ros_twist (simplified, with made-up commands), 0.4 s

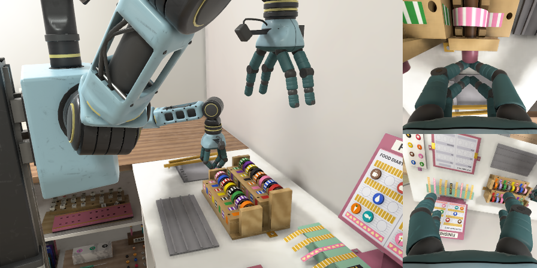R 393 -263 417, 0 0 -100, 0 100 0, 112, tips 19 -66 131, 19 66 131, -19 66 131, -19 -66 131. L 512 196 67, 0 1 -100, -98 19 0, 0, tips 18 4 130, 19 -6 131, -19 -5 131, -19 5 130. Base. Camera -15 -735 532, 44 85 -30, 88 -47 -3

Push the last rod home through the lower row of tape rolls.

right_twist: {linear: {x: 0.000, y: -0.001, z: 0.000}, angular: {x: 0.00, y: 0.00, z: 0.00}}
right_gripper: {position: 0.112}
right_thumb: {thumb_x: 0.000, thumb_y: 0.000, thumb_z: 0.000}
right_index: {index_x: 0.000, index_y: 0.000, index_z: 0.000}
right_middle: {middle_x: 0.000, middle_y: 0.000, middle_z: 0.000}
right_ring: {ring_x: 0.000, ring_y: 0.000, ring_z: 0.000}
left_twist: {linear: {x: 0.009, y: 0.042, z: 0.007}, angular: {x: 0.00, y: 0.00, z: 0.00}}
left_gripper: {position: 0.000}
left_thumb: {thumb_x: 0.000, thumb_y: 0.000, thumb_z: 0.000}
left_index: {index_x: 0.000, index_y: 0.000, index_z: 0.000}
left_middle: {middle_x: 0.000, middle_y: 0.000, middle_z: 0.000}
left_ring: {ring_x: 0.000, ring_y: 0.000, ring_z: 0.000}
cmd_vel: {linear: {x: 0.000, y: 0.000}, angular: {z: -0.002}}
